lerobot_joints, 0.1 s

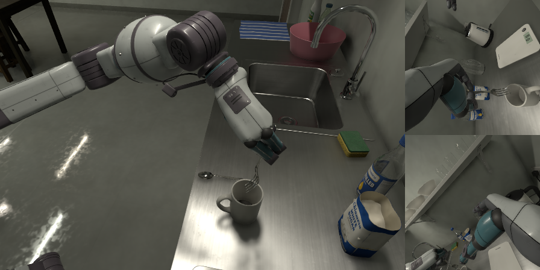R joints 30 63 77 141 -110 91 -72, 449 -518 368, 88 40 -24, 42 -91 3, 119, tips 21 -14 152, 30 130 154, 6 130 155. L joints 133 4 -66 82 85 -64 -36, 745 -326 255, 54 -20 -82, 27 96 -6, 0, tips 24 -44 133, 27 -68 136, 8 -54 88. Torso joints 285. Camera 427 -552 637, 41 60 -68, 82 -57 0
{"right_j1.pos": 29.8, "right_j2.pos": 63.1, "right_j3.pos": 76.8, "right_j4.pos": 140.8, "right_j5.pos": -110.4, "right_j6.pos": 90.8, "right_j7.pos": -72.5, "right_grip.pos": 100, "right_thumb_x.pos": 21.3, "right_thumb_y.pos": -13.5, "right_thumb_z.pos": 151.9, "right_index_x.pos": 30.0, "right_index_y.pos": 129.6, "right_index_z.pos": 153.6, "right_middle_x.pos": 5.7, "right_middle_y.pos": 130.2, "right_middle_z.pos": 154.5, "left_j1.pos": 132.8, "left_j2.pos": 4.1, "left_j3.pos": -66.0, "left_j4.pos": 82.1, "left_j5.pos": 85.1, "left_j6.pos": -64.1, "left_j7.pos": -36.4, "left_grip.pos": 0, "left_thumb_x.pos": 24.3, "left_thumb_y.pos": -44.1, "left_thumb_z.pos": 133.4, "left_index_x.pos": 27.4, "left_index_y.pos": -67.6, "left_index_z.pos": 135.5, "left_middle_x.pos": 8.4, "left_middle_y.pos": -53.8, "left_middle_z.pos": 88.1, "t1.pos": 284.9}

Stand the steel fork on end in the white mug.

{"right_j1.pos": 29.8, "right_j2.pos": 63.1, "right_j3.pos": 76.8, "right_j4.pos": 140.8, "right_j5.pos": -110.4, "right_j6.pos": 90.8, "right_j7.pos": -72.5, "right_grip.pos": 100, "right_thumb_x.pos": 21.2, "right_thumb_y.pos": -13.5, "right_thumb_z.pos": 151.9, "right_index_x.pos": 30.0, "right_index_y.pos": 129.5, "right_index_z.pos": 153.6, "right_middle_x.pos": 5.7, "right_middle_y.pos": 130.2, "right_middle_z.pos": 154.5, "left_j1.pos": 132.6, "left_j2.pos": 4.2, "left_j3.pos": -66.1, "left_j4.pos": 82.2, "left_j5.pos": 85.0, "left_j6.pos": -64.1, "left_j7.pos": -36.3, "left_grip.pos": 0, "left_thumb_x.pos": 24.0, "left_thumb_y.pos": -45.6, "left_thumb_z.pos": 132.8, "left_index_x.pos": 27.4, "left_index_y.pos": -65.8, "left_index_z.pos": 134.5, "left_middle_x.pos": 8.4, "left_middle_y.pos": -53.9, "left_middle_z.pos": 88.4, "t1.pos": 284.9}
